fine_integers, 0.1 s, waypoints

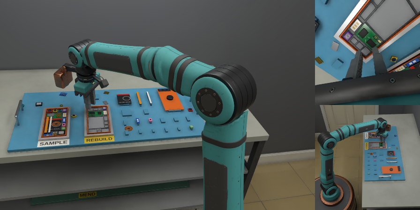R 597 403 54, 9 -5 -99, -87 48 -11, 22. Camera -384 334 710, 82 -17 -55, -15 -99 8
59693,40275,5416,-15690,26552,-1450,2230

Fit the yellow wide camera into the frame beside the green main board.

59262,41516,5389,-18975,24442,-990,2230
